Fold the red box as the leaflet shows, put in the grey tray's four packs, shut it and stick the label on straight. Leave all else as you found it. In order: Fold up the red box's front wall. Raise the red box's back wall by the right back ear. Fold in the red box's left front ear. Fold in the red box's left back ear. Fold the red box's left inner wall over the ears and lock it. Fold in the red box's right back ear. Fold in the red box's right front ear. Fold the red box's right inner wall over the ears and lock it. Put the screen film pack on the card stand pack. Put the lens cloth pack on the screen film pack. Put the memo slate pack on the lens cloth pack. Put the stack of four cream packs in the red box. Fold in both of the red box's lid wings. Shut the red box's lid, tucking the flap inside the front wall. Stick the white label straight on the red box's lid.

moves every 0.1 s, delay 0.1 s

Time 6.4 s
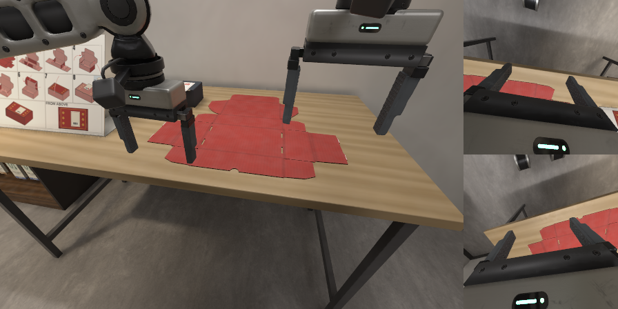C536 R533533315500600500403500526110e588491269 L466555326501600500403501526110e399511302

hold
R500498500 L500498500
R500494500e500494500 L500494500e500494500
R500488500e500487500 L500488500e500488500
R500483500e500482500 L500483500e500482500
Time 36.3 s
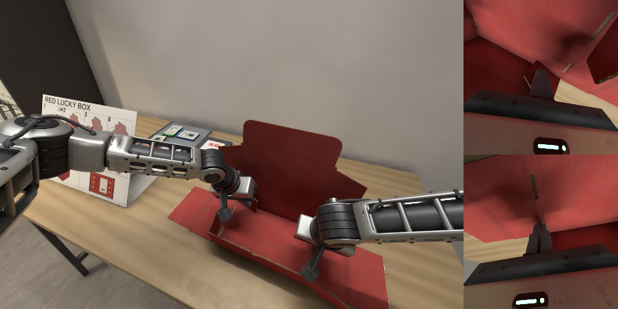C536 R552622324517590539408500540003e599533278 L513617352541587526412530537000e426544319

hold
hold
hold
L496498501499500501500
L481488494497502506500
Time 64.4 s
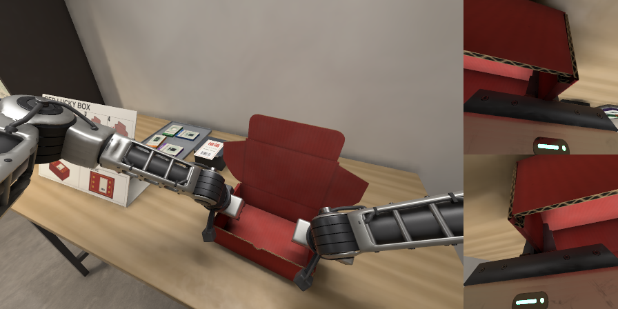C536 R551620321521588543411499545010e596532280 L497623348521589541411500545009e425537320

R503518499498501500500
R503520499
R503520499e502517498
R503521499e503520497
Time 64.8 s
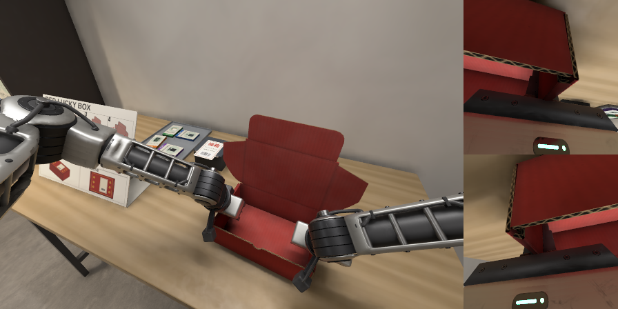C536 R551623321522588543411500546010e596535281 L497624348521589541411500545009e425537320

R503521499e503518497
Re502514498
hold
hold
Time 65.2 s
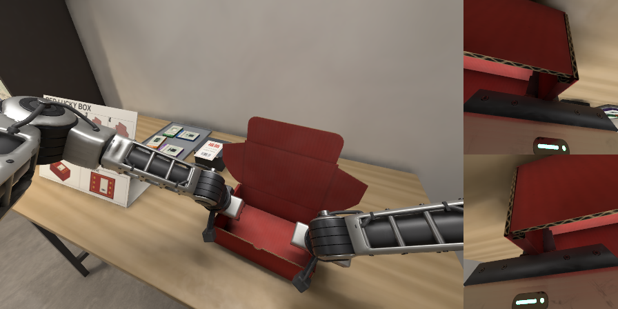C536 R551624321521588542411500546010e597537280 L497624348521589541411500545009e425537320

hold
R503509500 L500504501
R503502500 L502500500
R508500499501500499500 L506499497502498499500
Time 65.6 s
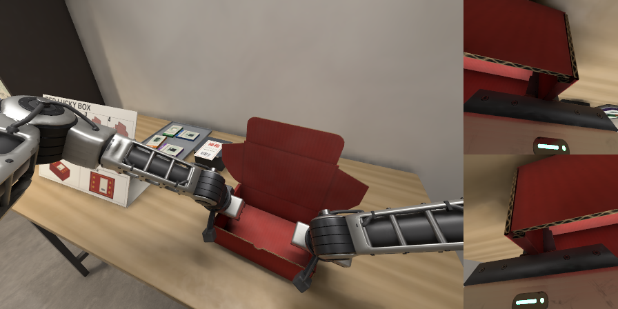C536 R551623320521589541411500546010e598536278 L497623347520589540411500545009e425537319

R514500497502499499500 L512499494502497499500
R520501494501498500500 L518500490501497499500e517503504
R524501491500498500500e522502480 L522500487501497500500
R528502490500498500500e525505475 L525500485501496500500
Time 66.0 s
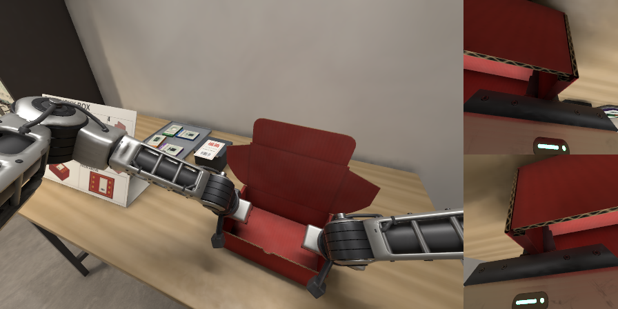C536 R557623318520589542410500543010e602535275 L503623344520589542409500542009e429538320

R529502490501498500500e525503473 L526500484501496499500
R527502490501498500500e522504473 L525500485501496499500
R524502491500498500500e521506472 L522501487
R517502494e515506479 L516501491500498500500
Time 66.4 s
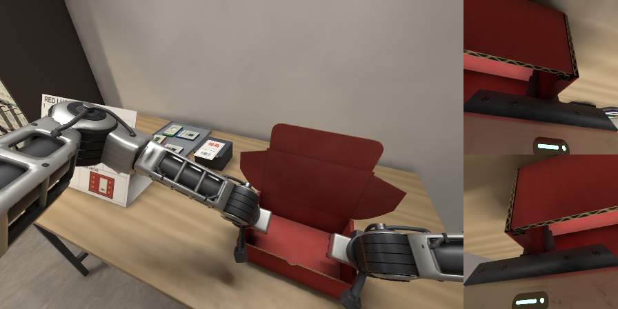C536 R569623314518588543408500539010e614537261 L514623337517589543407500538009e441541322

R511502497500500500500 L510501495
R505502499 L504501498
hold
L501500500
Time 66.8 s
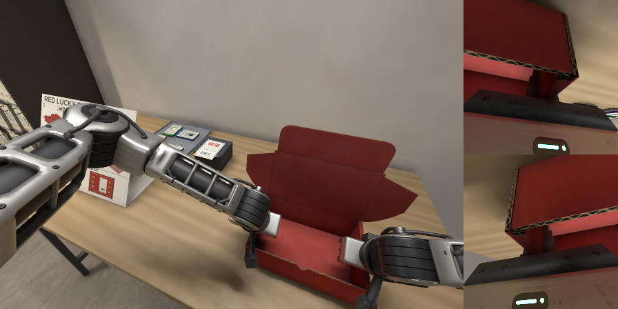C536 R572623313518588543407500538009e616537258 L517623335517589543407500537009e444541322

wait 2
R501499500501501500521 L501498500501499499521
R501496500 L501495500
R501494500 L500494501
R500490499499500501500 L499490502500500501500
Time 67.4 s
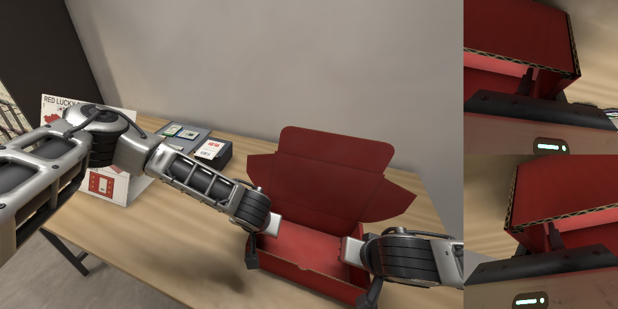C536 R572622313518588544408500538030e617537258 L517622335517588543407501536030e444541322

R501470496493500503500 L498474499495500503500
R502448492488500504500e506464486 L496458496490501504500e493468502
R507438487487498502500e508461479 L491451494488501505500
R515440482489495499500e510468470 L484453495489501505500
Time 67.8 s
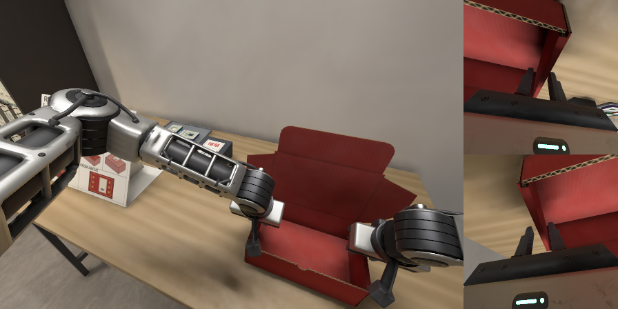C536 R573609311515592536408500538030e618529254 L516611334515592537407500537030e442533322

R526445477493492494500 L471462497492500503500
R535449473497489490500 L459471499496500501500
R539452471498488488500 L452478501498501501500
R541453472498488487500 L450480501
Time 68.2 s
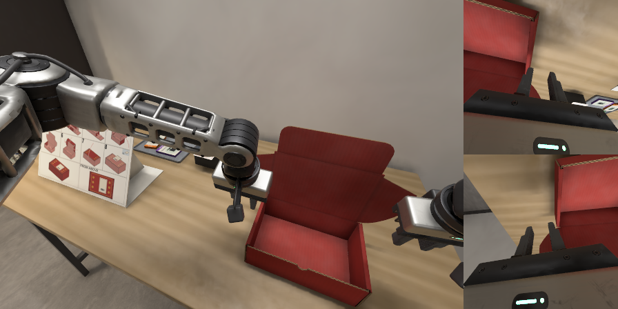C536 R585582300520594528404513525030e625519232 L502593333511596526407501538030e423522318

R545455478498487487500 L450481501499500501500
R549458485498487486500 L454483501499500501500e455494476
R555464499498487486500 L471489501
R559471514498487486500
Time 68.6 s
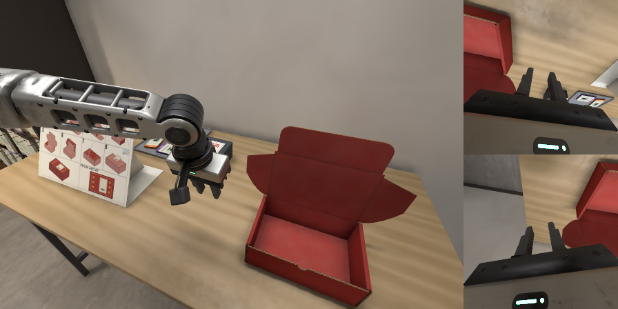C536 R605564292533589531406532506030e627524215 L482585333511596524408500538030e405520309

R561478524498487487500
R561480529499488487500
R560481530499488487500e499491507
R560481531499488487500
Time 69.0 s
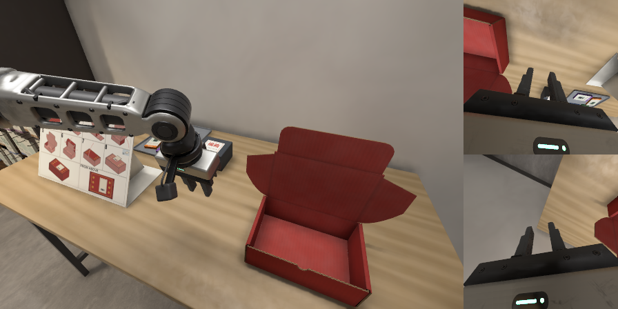C536 R630554302542583536414549488030e627523216 L481585333510597524408500538030e405520309

R560481531500488487500
R560482531500488487500
R560482531499488486500
R556482529499489487500
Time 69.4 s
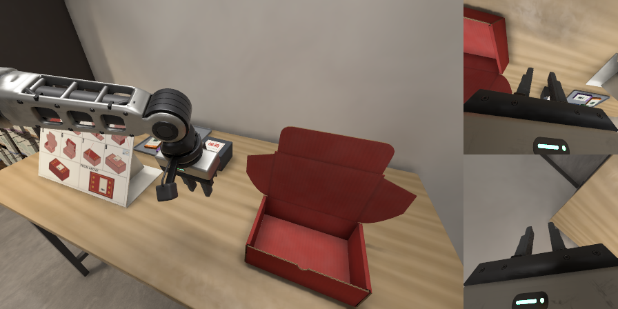C536 R655546316549576543427563473030e626519223 L481585333510597524408500538030e405520309

R535488518500493492500
R513496506
hold
hold
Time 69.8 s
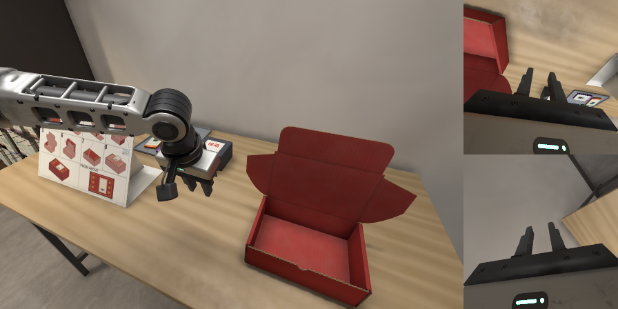C536 R667542322552571547436569466030e625517227 L481585333510597524408500538030e405520309

hold
hold
L499500500
L498499500
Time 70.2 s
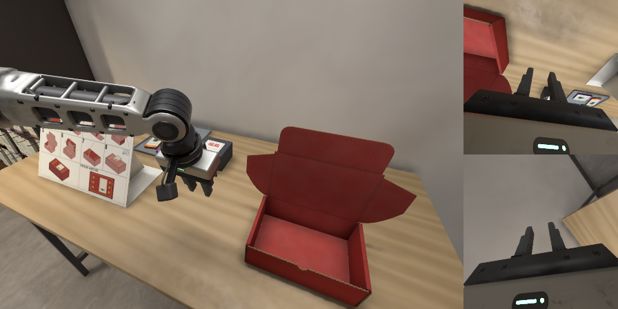C536 R667542322553571547436569467030e625518226 L481585333510597524408500538030e405520309

hold
R500500499
hold
hold
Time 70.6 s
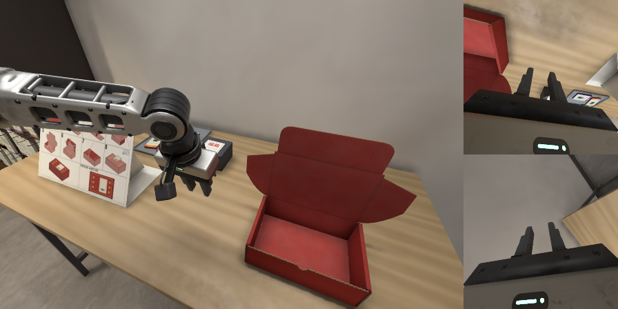C536 R668542321553571547436569467030e625518226 L480585333510597524408500538030e405520308

B498500503
B492500512
L500500499 B484500526
R499499500 B476499540
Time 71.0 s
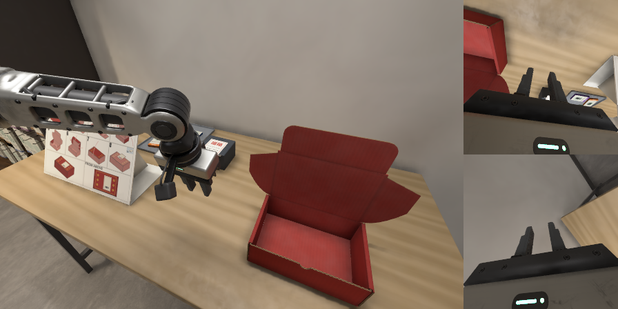C537 R667542321552571547436569467030e625518225 L480585333510597524408500538030e406520310

R498499501500499499500 L498500499 B469498551
B463498561
B459498568
R499499500 B456497573
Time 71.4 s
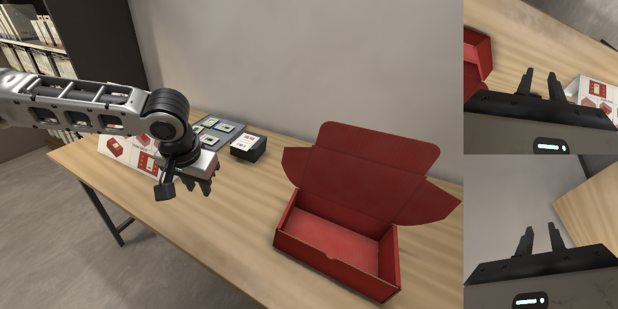C536 R667542322553571547437570466030e625518226 L480585333510597524408500538030e405520308

B455497575
B456497575
R500500500 B458497571
L500500500 B461497565
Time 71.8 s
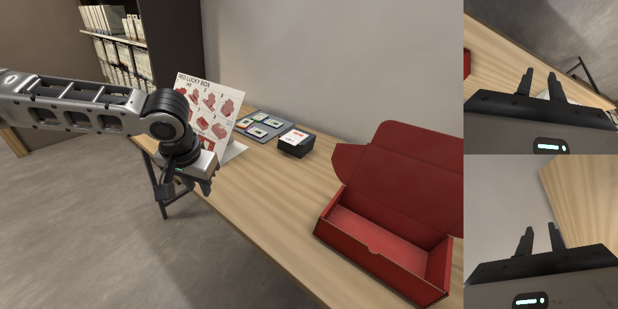C536 R667542322553571547437570466030e626518225 L480585333510597524408500538030e408520313

B466498557
R501501499 B472499547
R501501500 L501500501 B479499535
B487500521
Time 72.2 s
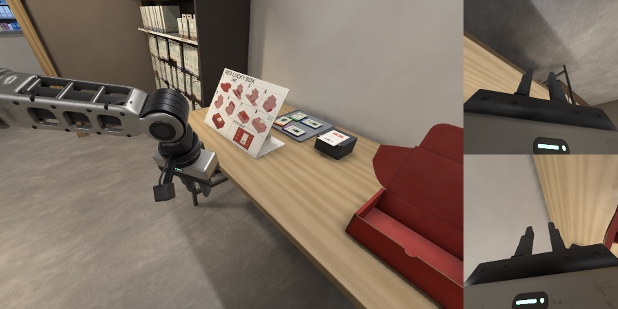C536 R667542322553571547437570466030e626518227 L480585333510596524408500538030e405520308

R502500499 B496500509
R502501499 L502501501 B506500508
B515500516
R500501503 L500501501499500500500 B524501529
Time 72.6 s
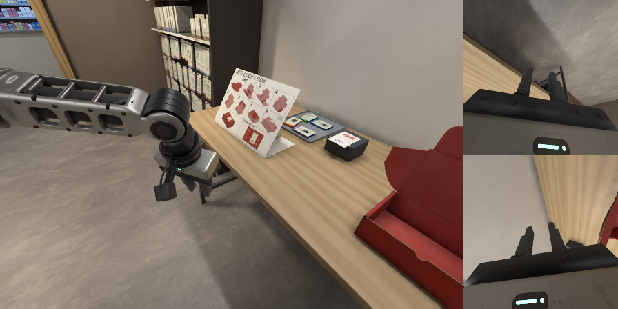C536 R668542321553571547437570466030e625518226 L481585333510596524408500538030e405520309

B532501541
R498500503 B540502551
L499501501 B546502559
B552503567
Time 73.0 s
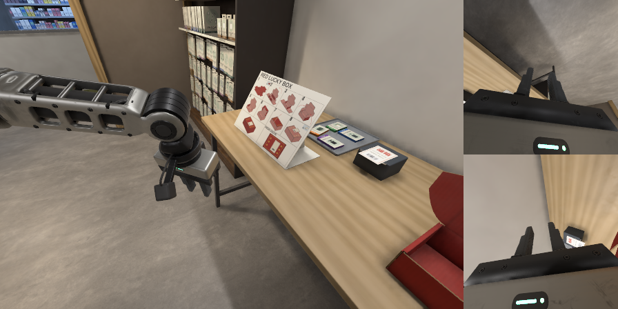C536 R667542322553571547437570466030e625518227 L480585333510597524408500538030e404520308

B557504573
R499500501 B560505576
B561505578
B561504578
